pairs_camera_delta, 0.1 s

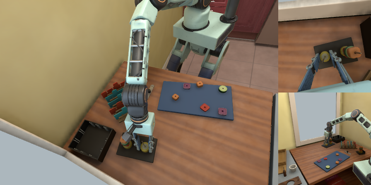R 23 226 644, 12 78 61, -95 -8 29, 39. Base. Camera 689, -19 -57 -80

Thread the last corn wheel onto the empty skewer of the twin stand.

position x=+5 y=+10 z=+16 rotation rx=+0.6 ry=+0.1 rz=-0.3 grip=-6 | base forward=+0 left=+0 turn_left=+0.0
